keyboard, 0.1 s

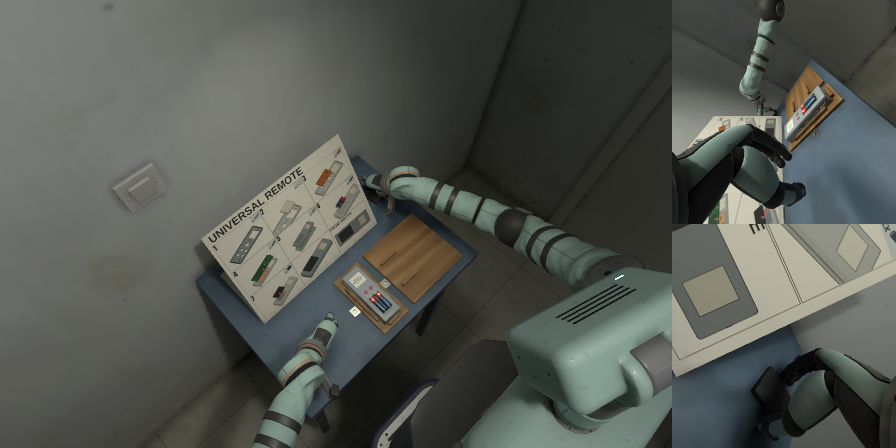R 89 1113 752, 15 96 22, -79 -2 61, 52, tips 13 7 104, 17 71 105, 3 71 105. L -58 1039 308, -13 95 28, -47 19 -86, 30, tips 12 -17 104, 18 -61 106, 4 -60 105. Base. Camera 1126, -3 86 50, 100 3 0

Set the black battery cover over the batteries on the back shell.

R> x9 thumb 0 5 0 index 0 -4 0 middle 0 -5 0
